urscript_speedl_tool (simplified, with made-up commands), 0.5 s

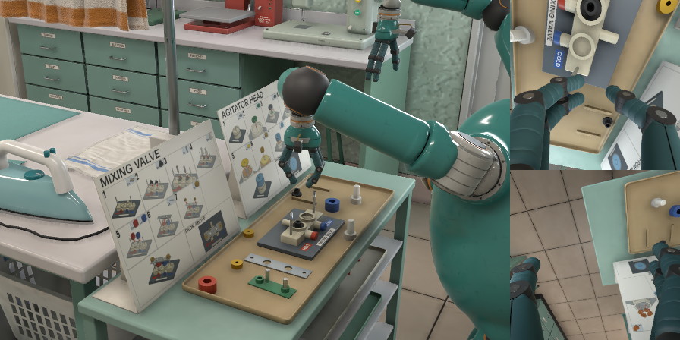R 371 475 1801, 0 100 0, -61 0 -80, 126, tips 0 -75 146, 12 74 147, -12 74 147. L 120 671 1482, 2 100 1, -97 2 26, 24, tips 0 21 146, 12 -20 147, -12 -20 147. Base. Camera 798, 0 40 92, 100 0 0

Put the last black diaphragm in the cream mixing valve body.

right: speedl(in_tool([0.000, 0.000, 0.000, 0.00, 0.00, 0.00]), a=5)
right: rq_move(0)
right: set_thumb([0.000, 0.000, 0.000])
right: set_index([0.000, 0.000, 0.000])
right: set_middle([0.000, 0.000, 0.000])
left: speedl(in_tool([-0.249, 0.051, 0.066, 0.04, -0.04, -1.53]), a=5)
left: rq_move(206)
left: set_thumb([0.000, 0.000, 0.000])
left: set_index([0.000, 0.000, 0.000])
left: set_middle([0.000, 0.000, 0.000])
set_base([0.000, 0.000, 0.000])
